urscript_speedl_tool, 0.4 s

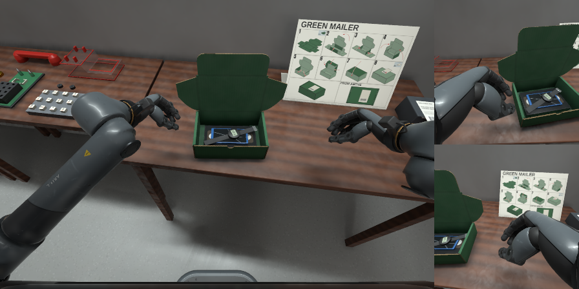R 316 452 358, -52 83 19, 34 0 94, 15, tips 17 31 123, 25 62 124, 6 63 124, -14 64 121. L -122 454 406, 55 83 8, 14 0 -99, 16, tips 17 -30 124, 25 -63 125, 6 -63 125, -14 -63 121. Base. Head 0 54. Camera 639, 0 81 58, 100 0 0

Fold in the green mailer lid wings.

speedl(in_tool([0.045, 0.101, 0.029, -0.13, 0.29, 0.12]), a=5) # right
rq_move(214) # right
set_thumb([0.000, 0.000, 0.000]) # right
set_index([0.000, 0.000, 0.000]) # right
set_middle([0.000, 0.000, 0.000]) # right
set_ring([0.000, 0.000, 0.000]) # right
speedl(in_tool([-0.028, -0.105, -0.021, 0.24, 0.31, -0.22]), a=5) # left
rq_move(211) # left
set_thumb([0.000, 0.000, 0.000]) # left
set_index([0.000, 0.000, 0.000]) # left
set_middle([0.000, 0.000, 0.000]) # left
set_ring([0.000, 0.000, 0.000]) # left
set_base([0.000, 0.000, 0.000])
set_head([0.00, 0.00])
